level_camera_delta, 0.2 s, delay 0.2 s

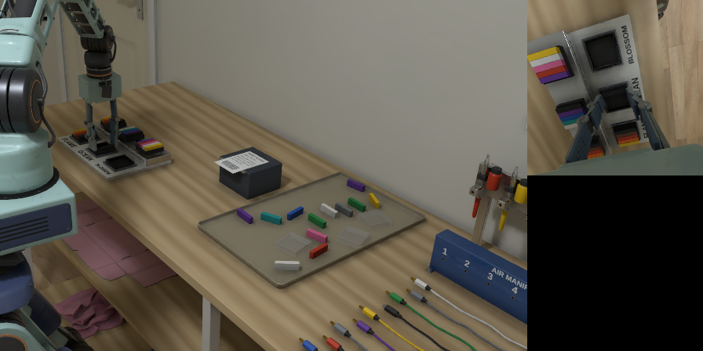R -392 723 1597, 0 100 1, -77 0 -64, 49. Base. Camera 1533, 3 45 89, 100 -6 0

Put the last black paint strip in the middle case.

R500500500500500499515
